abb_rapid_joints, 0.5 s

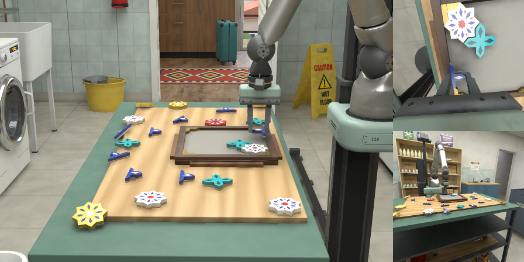R joints 67 19 -11 134 8 27 -84, 119 -346 61, 0 0 -100, -2 -100 0, 34. Torso joints 510. Camera 1588 -478 529, -95 -3 -31, -3 100 -1
MoveAbsJ [67.4,19.0,-10.8,134.3,8.1,27.2,-83.8], vmax, fine, tool0;
g_MoveTo 34.5;
Set_torso [510.3];

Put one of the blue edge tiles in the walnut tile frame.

MoveAbsJ [68.0,20.5,-10.2,134.5,8.7,25.5,-84.4], vmax, fine, tool0;
g_MoveTo 0.0;
